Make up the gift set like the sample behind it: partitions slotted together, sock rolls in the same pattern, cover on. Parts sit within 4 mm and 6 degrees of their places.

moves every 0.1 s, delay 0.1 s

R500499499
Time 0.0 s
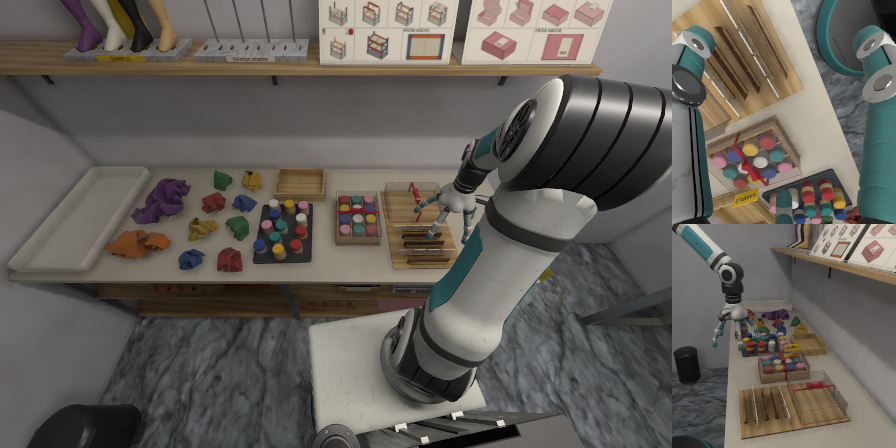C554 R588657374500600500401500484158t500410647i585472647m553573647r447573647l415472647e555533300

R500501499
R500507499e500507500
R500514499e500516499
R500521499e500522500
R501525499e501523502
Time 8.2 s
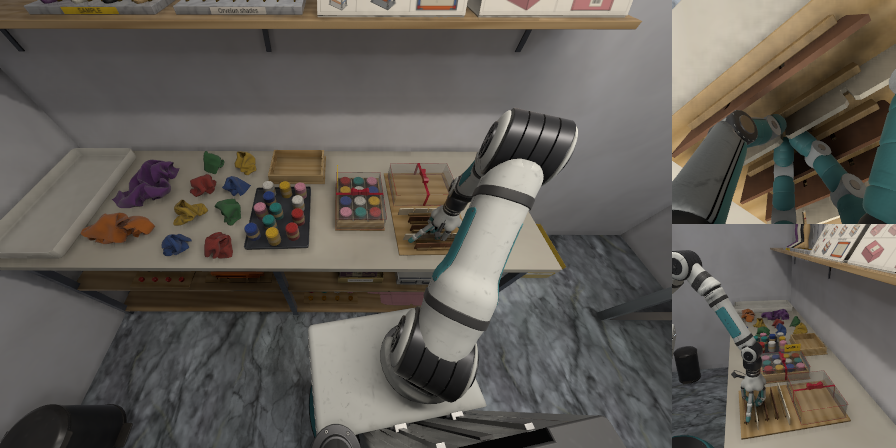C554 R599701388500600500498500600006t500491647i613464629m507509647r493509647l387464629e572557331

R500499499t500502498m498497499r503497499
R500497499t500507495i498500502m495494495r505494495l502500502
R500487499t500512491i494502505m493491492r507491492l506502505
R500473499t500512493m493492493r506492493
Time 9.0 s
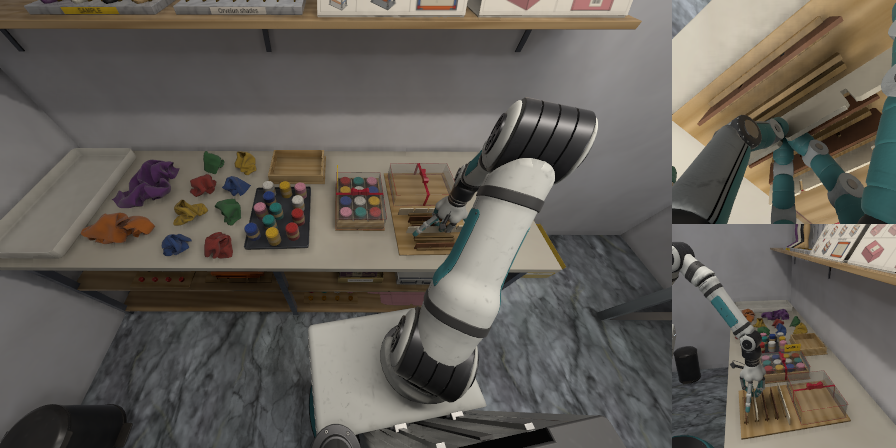C554 R599685388500600501498499600003t500493647i605466635m506508647r494508647l395466635e568549324

R480466517501499500500t500506496i494502504l506502504
R468481528502498500500i493502504m496495497r504495497l507502504
R461491534502498501500t500506497i493502504l507502504
R460494535502498501500i494502503l506502503
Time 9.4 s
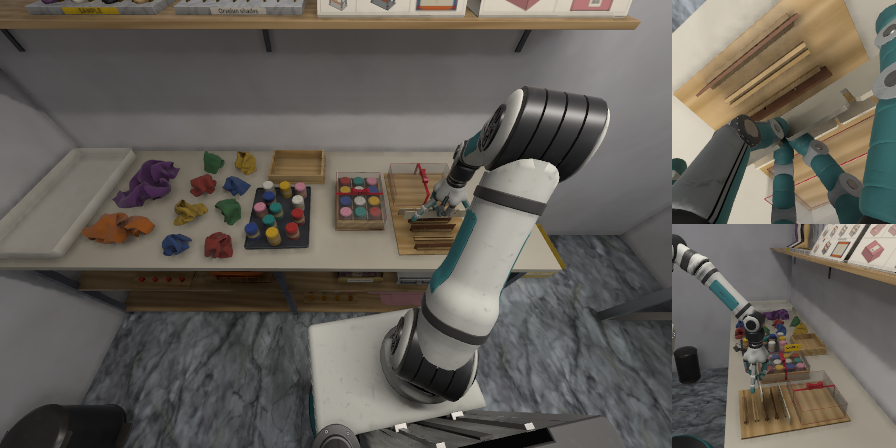C554 R592670395500600502496498600003t500493646i598468641m507508647r494508647l402468641e562544320

R460494535503498501500t500506497i496501502l504501502
R460494534503498501500
R460494533503498501500m496496497
R460494534503498500500i501500500l499500500
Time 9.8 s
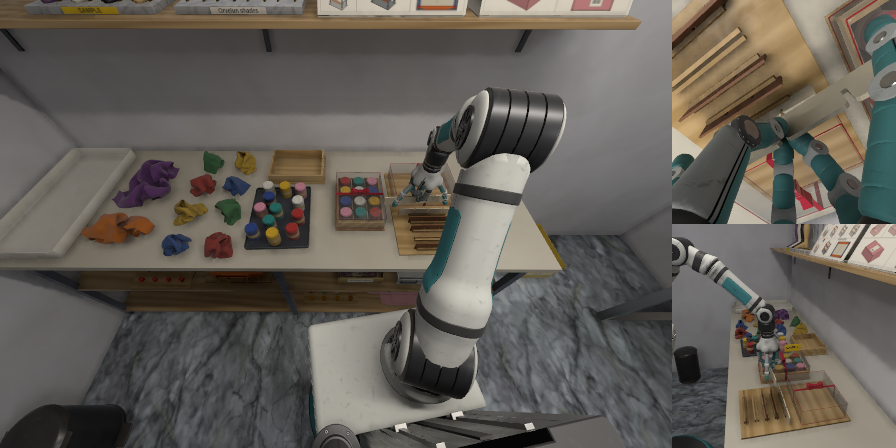C554 R575668410499600505494495600003t500492647i592470644m507508647r494508647l408470644e555547326

R461494534504498500500
R461494535r504496497
R461494534503498501500
R460494534503498501500
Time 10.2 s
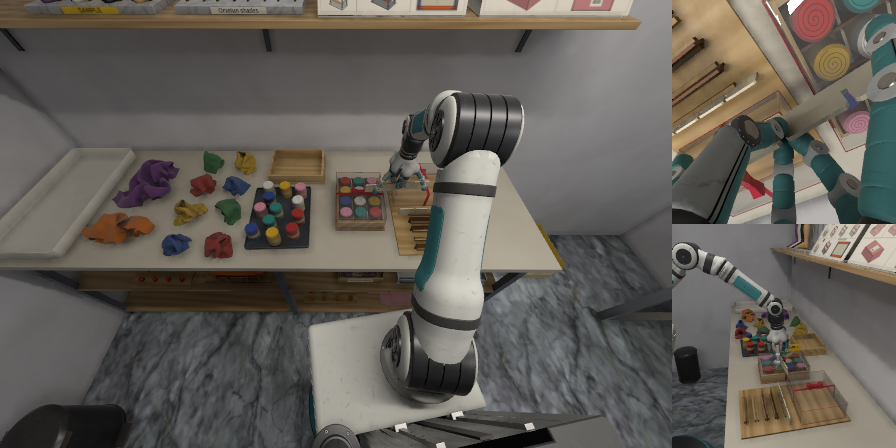C554 R558666425499600509491491599003t500492647i593470643m507508647r494508647l407470643e549552332

R460494534503498501500
R461494534503498501500
R461494534504498500500
R461493534504498500500
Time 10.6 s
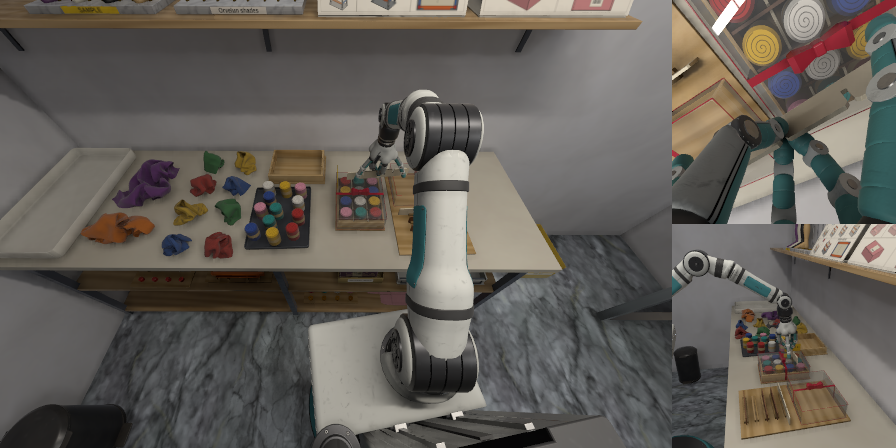C554 R540664440498599512488488599003t500492647i593470643m507508647r494508647l407470643e542559339

R461493534503498501500
R462495534503498501500
R462498534503498500500
R465502531503498500500
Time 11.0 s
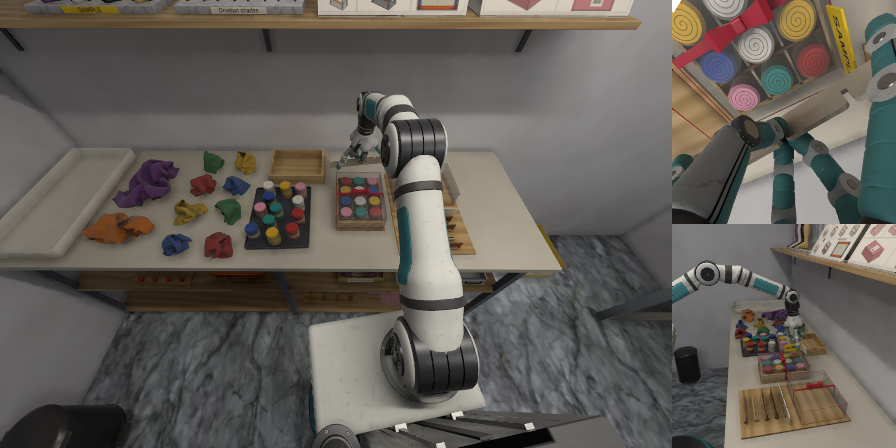C554 R523662455497599516486484598003t500492647i593470644m507508647r494508647l407470643e535571347

R478512519
R492519506
R501513500
hold
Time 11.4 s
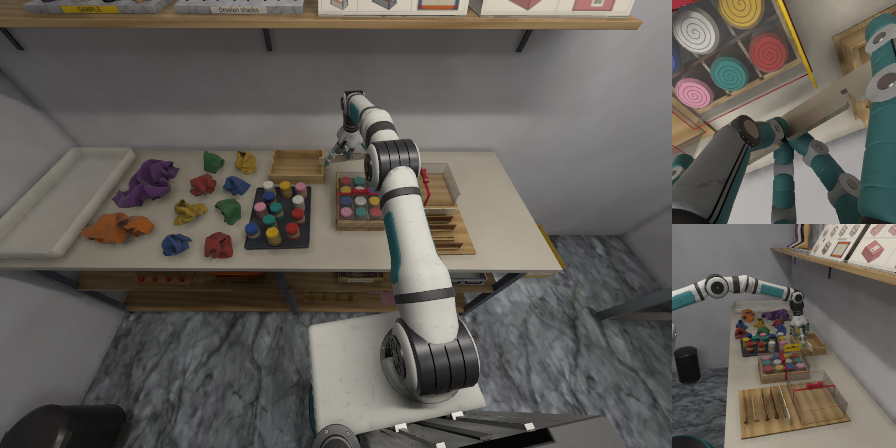C554 R513667464497598518484482597003t500492647i593470644m507508647r494508647l407470643e530585353

R502499499
hold
hold
hold
hold
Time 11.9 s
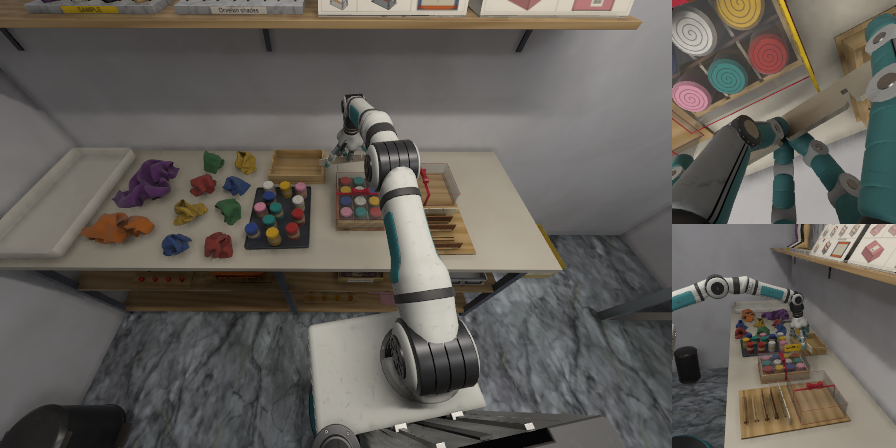C554 R513668464497598519484481597003t500492647i593470644m507508647r494508647l407470643e530585353

R502499499
hold
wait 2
R501498498 B501502499
B504508498
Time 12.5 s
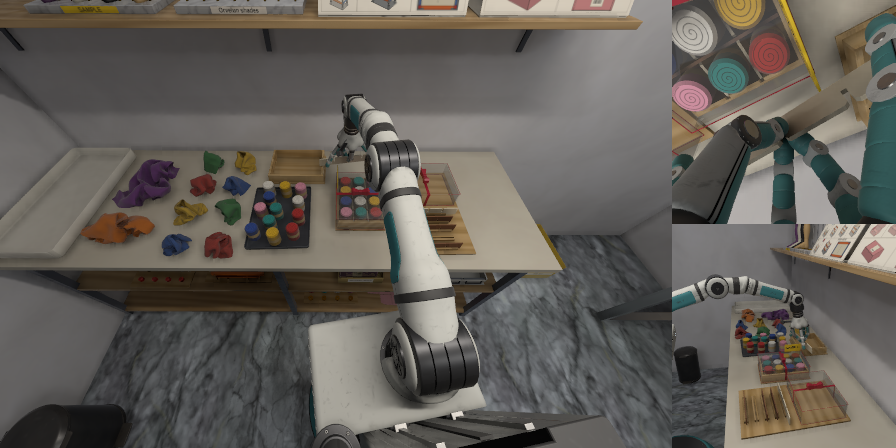C554 R514668464497598519484481597003t500492647i593470644m507508647r494508647l407470643e530585353

B508517496
B512527493
B516536491
B519543489
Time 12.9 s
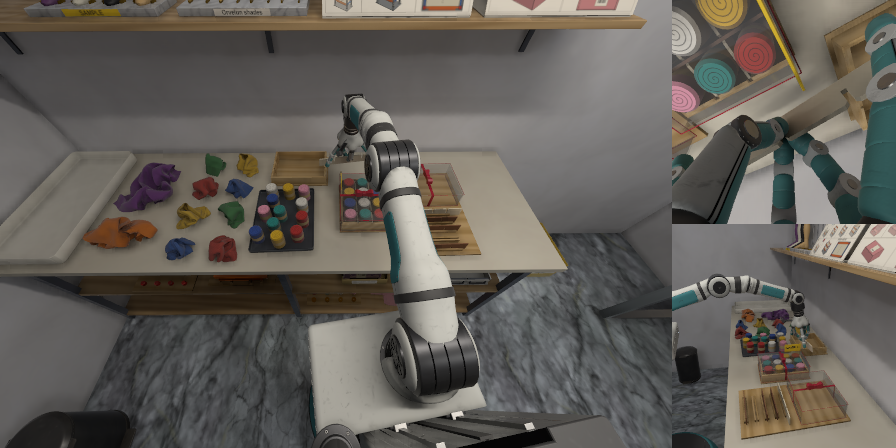C554 R513668464497598519484481597003t500492647i593470644m507508647r494508647l407470643e531585353

B522549487
B525555486
B527559485
B528562484
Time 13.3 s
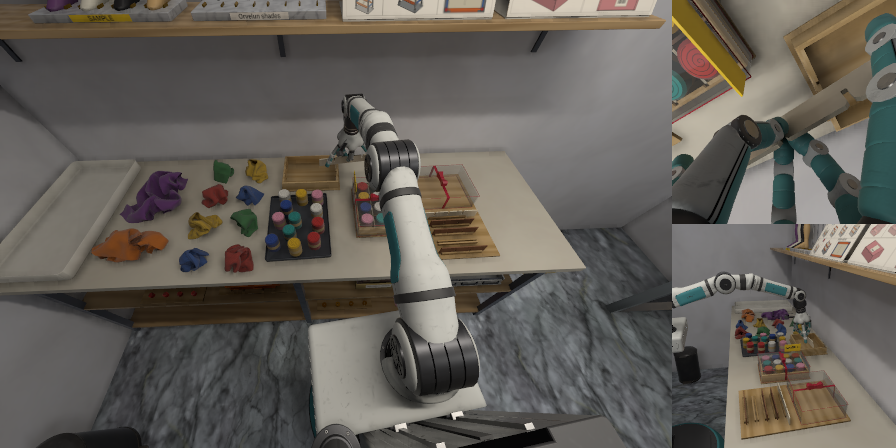C554 R513668464497598519484481597003t500492647i593470644m507508647r494508647l407470643e533585353

B529563483
Rt500507496m497496497r503496497 B529563483
B528562484
B527559485
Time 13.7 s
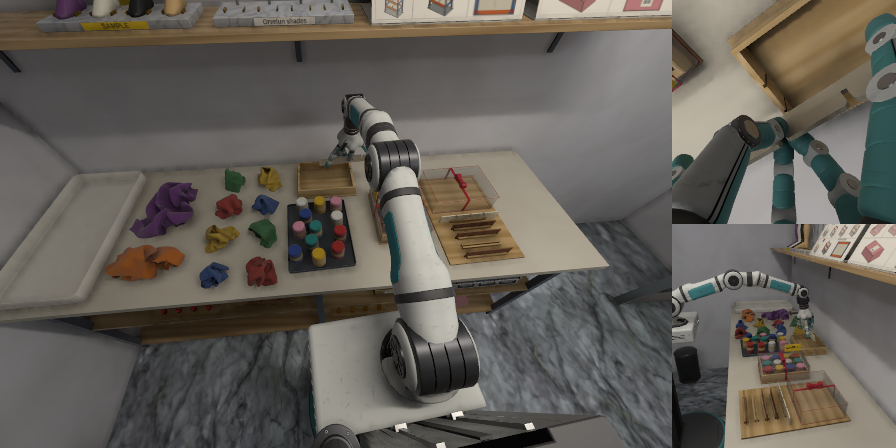C554 R514668464497598519484481597003t500493647i593470644m507508647r494509647l407470643e533585352

B525555486
B522550487
B519544488
B516536490
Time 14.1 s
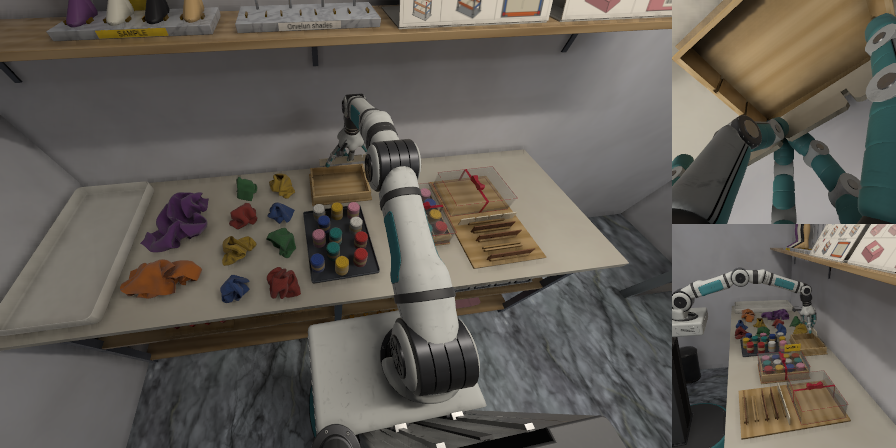C554 R514668464497598518484481597003t500493646i593470644m507509647r493509647l407470643e533585352

B513527493
B509519496
B504510498
hold
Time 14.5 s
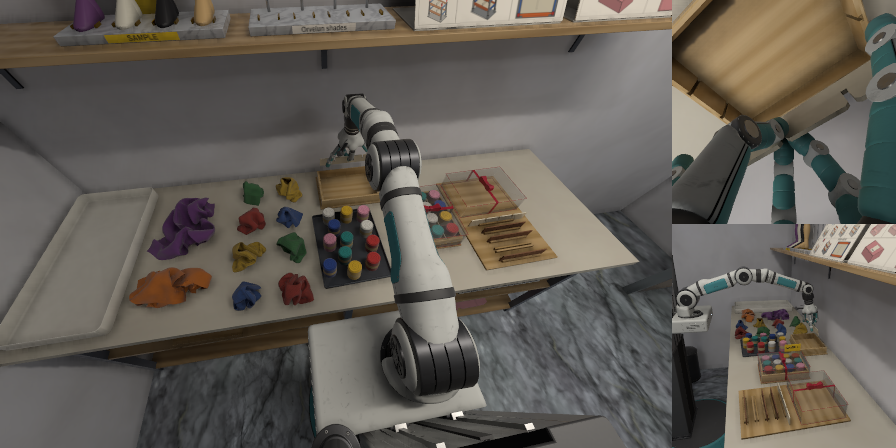C554 R514668464497598518484481597003t500493646i593470644m507509647r493509647l407470643e532584353

hold
hold
hold
hold
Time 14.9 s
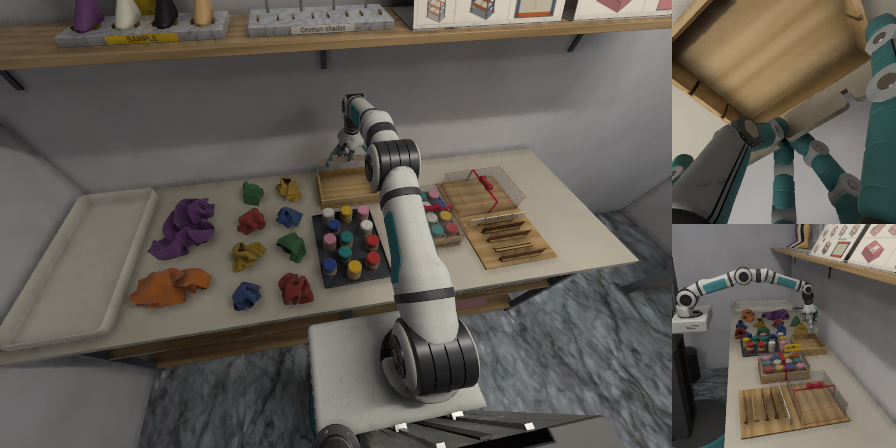C554 R514668464497598519484481597003t500493646i593470644m507509647r493509647l407470643e530585353

hold
hold
R501500499
R501507499
R500515499
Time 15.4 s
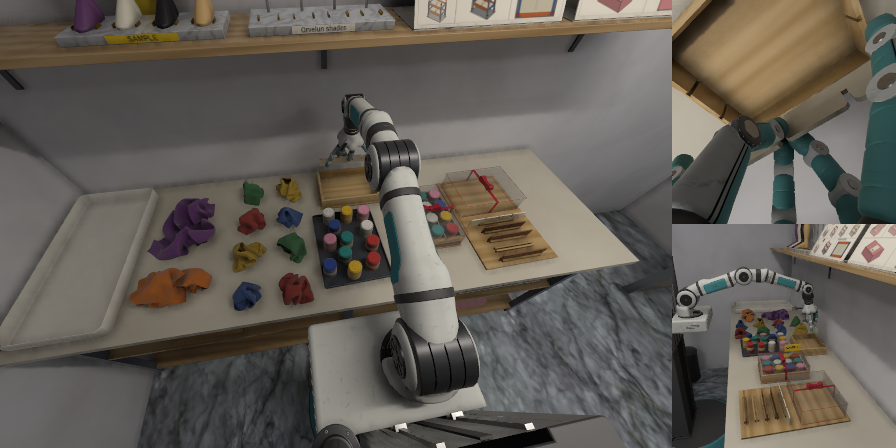C554 R514668464497598519484481597003t500493646i593470644m507509647r493509647l407470643e530585353

R500519499500500499500
R500519499
R500519499m496497498r504496498
R501520498501501500500
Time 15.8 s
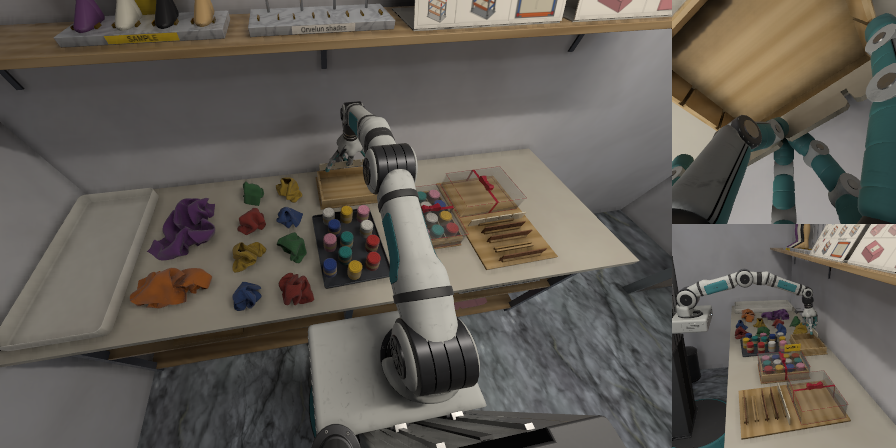C554 R513675464498598519484481597003t500493646i593470644m507509647r493509647l407470643e530588354

R501519499501501499500
R500518499
R500519499
R500517499m496494496r504495496
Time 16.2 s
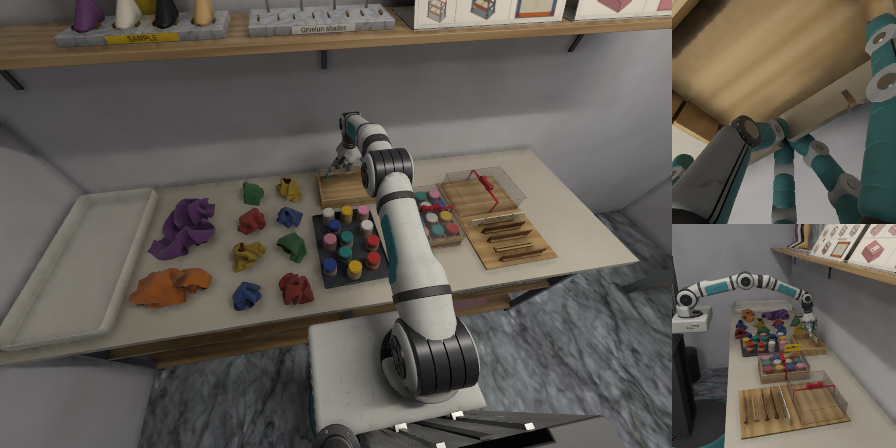C554 R513684464499598519484481597004t500493646i593470644m507509647r494509648l407470643e529592356

R500511499
R500506499
R500502499r503496497
R499501498
